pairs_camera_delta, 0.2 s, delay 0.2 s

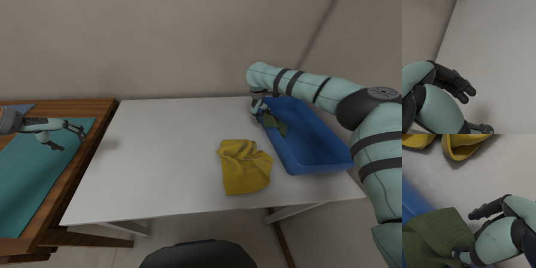R 293 -88 599, 83 30 47, -55 58 60, 22, tips 13 28 105, 18 87 105, 3 39 105. L -403 27 415, -1 66 75, -70 53 -47, 41, tips 13 -12 105, 18 -66 106, 3 -66 105. Base. Head -6 37. Camera 494, 2 -65 -76

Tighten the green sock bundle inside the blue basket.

R: grip=-18 thumb thumb_x=-1 thumb_y=+9 thumb_z=-1 index index_x=+0 index_y=+0 index_z=+0 middle middle_x=+0 middle_y=-1 middle_z=+0 | L: position x=+0 y=+0 z=+0 grip=+1 thumb thumb_x=+0 thumb_y=+1 thumb_z=+0 index index_x=+0 index_y=+0 index_z=+0 middle middle_x=+0 middle_y=+0 middle_z=+0 | base forward=+0 left=+0 turn_left=+0.0
